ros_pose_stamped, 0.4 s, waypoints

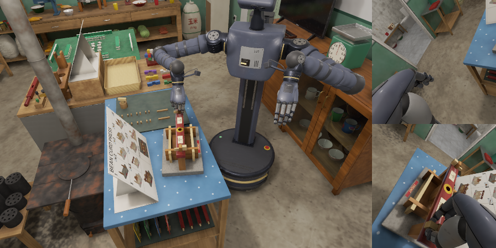R 487 -268 175, -10 -7 -99, 91 40 -12, 3, tips 16 34 124, 16 58 125, 6 45 63, -10 43 56, -22 42 50. L 520 200 297, 0 0 -100, -100 0 0, 96, tips 15 12 123, 21 -106 124, 4 -106 125, -13 -107 122, -28 -104 102. Base. Camera 1402 175 957, -68 -32 -65, -38 92 -5
right_pose: {position: {x: 0.4867, y: -0.2680, z: 0.1750}, orientation: {x: -0.545, y: -0.836, z: 0.056, w: 0.025}}
right_gripper: {position: 0.0027}
right_thumb: {thumb_x: 0.0155, thumb_y: 0.0337, thumb_z: 0.1237}
right_index: {index_x: 0.0159, index_y: 0.0578, index_z: 0.1251}
right_middle: {middle_x: 0.0064, middle_y: 0.0450, middle_z: 0.0629}
right_ring: {ring_x: -0.0097, ring_y: 0.0433, ring_z: 0.0557}
right_little: {little_x: -0.0221, little_y: 0.0420, little_z: 0.0504}
left_pose: {position: {x: 0.5199, y: 0.2003, z: 0.2970}, orientation: {x: 0.709, y: -0.706, z: -0.001, w: 0.001}}
left_gripper: {position: 0.0960}
left_thumb: {thumb_x: 0.0151, thumb_y: 0.0120, thumb_z: 0.1231}
left_index: {index_x: 0.0211, index_y: -0.1057, index_z: 0.1242}
left_middle: {middle_x: 0.0040, middle_y: -0.1062, middle_z: 0.1253}
left_ring: {ring_x: -0.0125, ring_y: -0.1069, ring_z: 0.1216}
left_little: {little_x: -0.0281, little_y: -0.1044, little_z: 0.1022}
base: {forward: 0.0000, left: 0.0000, turn_left: 0.000}

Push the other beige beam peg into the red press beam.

right_pose: {position: {x: 0.4875, y: -0.2699, z: 0.1770}, orientation: {x: -0.546, y: -0.835, z: 0.057, w: 0.024}}
right_gripper: {position: 0.0053}
right_thumb: {thumb_x: 0.0150, thumb_y: 0.0312, thumb_z: 0.1240}
right_index: {index_x: 0.0152, index_y: 0.0601, index_z: 0.1253}
right_middle: {middle_x: 0.0063, middle_y: 0.0452, middle_z: 0.0632}
right_ring: {ring_x: -0.0098, ring_y: 0.0435, ring_z: 0.0556}
right_little: {little_x: -0.0217, little_y: 0.0421, little_z: 0.0504}
left_pose: {position: {x: 0.5195, y: 0.2005, z: 0.2962}, orientation: {x: 0.709, y: -0.706, z: -0.001, w: 0.001}}
